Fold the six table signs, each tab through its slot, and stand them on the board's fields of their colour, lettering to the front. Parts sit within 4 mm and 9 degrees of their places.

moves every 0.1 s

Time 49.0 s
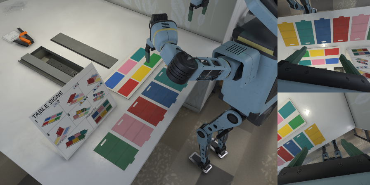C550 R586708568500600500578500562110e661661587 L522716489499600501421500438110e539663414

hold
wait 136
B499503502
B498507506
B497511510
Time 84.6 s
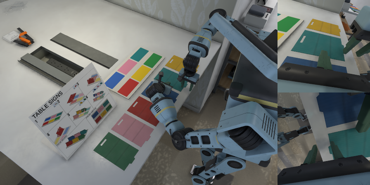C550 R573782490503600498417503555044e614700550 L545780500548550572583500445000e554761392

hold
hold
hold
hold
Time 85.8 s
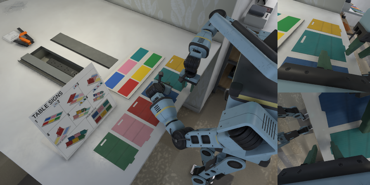C550 R576784488503600498417503555044e614700550 L545781502547550572584500445000e554761393

R512512492 L501513510
R502509499499499500500 L500513504
R490506506 L500510500
R482504512e496497499
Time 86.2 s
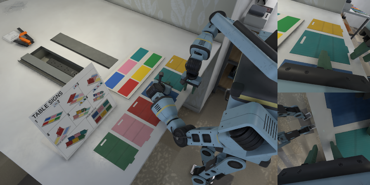C550 R577786487503600497416504554042e614702549 L546783504547549573584501445000e556760396

R481504512 L499513499
R487503508 L497515500
R490497507 L498515499
R489489507
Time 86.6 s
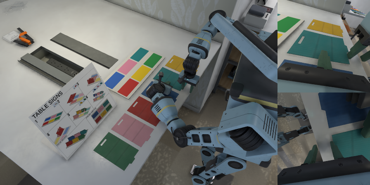C550 R574785489504600497416505554043e613701549 L546783504548548574584501445000e556760396

R488480507
R486476509
R482477511
R477481515
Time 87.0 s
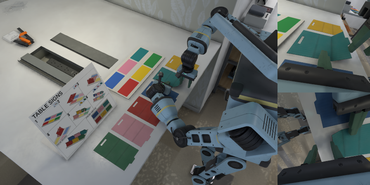C550 R569775492504600498416504554043e614696550 L546783504548547574584501445000e556760396

R467493522
R460503527500499500500
R469494521500498500500e493494496
R480481515500499501540
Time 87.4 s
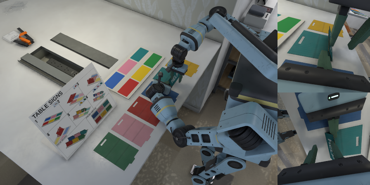C550 R556773501503600497415504553044e611695549 L545783505548547574584501445000e556760396

R477485519501500501540
R470502527501500501540 L502516497
R466516531500500501540 L504517495496499501500
R467524531500500500532 L507518493496498501500
